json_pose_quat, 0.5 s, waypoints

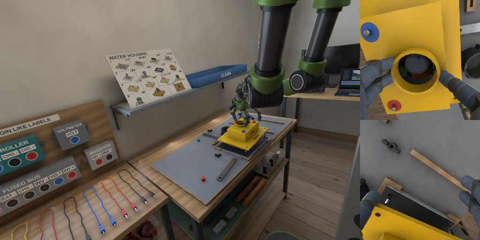R 483 -392 102, -2 0 -100, -77 -64 1, 112, tips 0 -66 145, 12 63 146, -12 62 147. L 447 -209 159, 0 -2 -100, 97 -25 0, 56, tips 0 32 143, 12 -41 147, -12 -42 146. Base. Camera -73 655 586, 74 -58 -35, -65 -74 -16
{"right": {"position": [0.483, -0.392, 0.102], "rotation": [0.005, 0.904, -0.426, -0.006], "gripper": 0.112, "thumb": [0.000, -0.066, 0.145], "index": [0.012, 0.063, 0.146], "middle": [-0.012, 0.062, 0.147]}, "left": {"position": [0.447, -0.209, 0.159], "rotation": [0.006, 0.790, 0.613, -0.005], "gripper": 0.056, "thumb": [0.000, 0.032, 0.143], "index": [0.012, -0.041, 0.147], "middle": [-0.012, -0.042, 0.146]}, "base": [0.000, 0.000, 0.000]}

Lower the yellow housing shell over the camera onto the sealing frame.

{"right": {"position": [0.489, -0.414, 0.172], "rotation": [-0.005, 0.907, -0.421, -0.003], "gripper": 0.110, "thumb": [0.000, -0.064, 0.146], "index": [0.012, 0.063, 0.147], "middle": [-0.012, 0.063, 0.147]}, "left": {"position": [0.446, -0.209, 0.158], "rotation": [-0.001, 0.794, 0.608, -0.006], "gripper": 0.041, "thumb": [0.000, -0.006, 0.127], "index": [0.012, -0.002, 0.135], "middle": [-0.012, -0.002, 0.136]}}
